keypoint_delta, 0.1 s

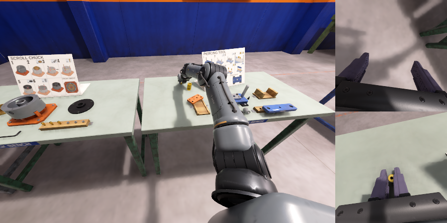R 124 492 923, -9 74 66, 99 0 13, 16. L -356 762 -76, -15 94 30, 61 -16 78, 94. Base. Head -73 43. Camera 1397, 0 68 73, 100 0 0

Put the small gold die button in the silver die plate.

R502493498516499503484499499 E501500
